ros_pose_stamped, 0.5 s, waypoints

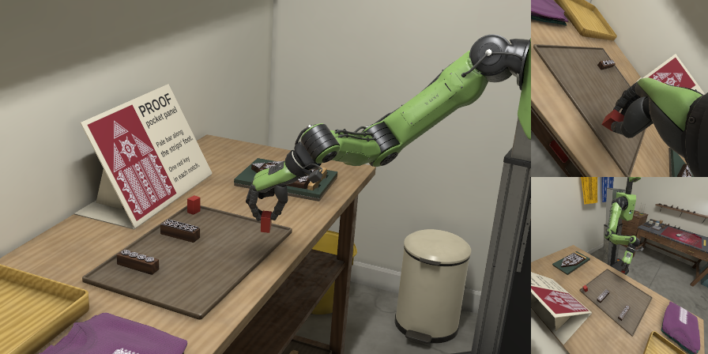R 504 -529 125, -13 -11 -99, 42 -91 4, 16, tips 15 32 124, 24 63 125, 6 63 125, -10 43 56. Base. Camera 1825 227 854, -80 -46 -39, -51 86 3
pose: {position: {x: 0.5038, y: -0.5293, z: 0.1253}, orientation: {x: 0.973, y: 0.213, z: -0.076, w: 0.040}}
gripper: {position: 0.0161}
thumb: {thumb_x: 0.0151, thumb_y: 0.0321, thumb_z: 0.1239}
index: {index_x: 0.0239, index_y: 0.0634, index_z: 0.1250}
middle: {middle_x: 0.0055, middle_y: 0.0629, middle_z: 0.1252}
ring: {ring_x: -0.0101, ring_y: 0.0433, ring_z: 0.0562}
base: {forward: 0.0000, left: 0.0000, turn_left: 0.000}

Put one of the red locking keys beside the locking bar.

pose: {position: {x: 0.5047, y: -0.5292, z: 0.1249}, orientation: {x: 0.973, y: 0.213, z: -0.077, w: 0.040}}
gripper: {position: 0.0013}
thumb: {thumb_x: 0.0179, thumb_y: 0.0555, thumb_z: 0.1142}
index: {index_x: 0.0223, index_y: 0.0518, index_z: 0.1212}
middle: {middle_x: 0.0052, middle_y: 0.0503, middle_z: 0.1200}
ring: {ring_x: -0.0101, ring_y: 0.0425, ring_z: 0.0567}
base: {forward: -0.0649, left: -0.0014, turn_left: 0.040}
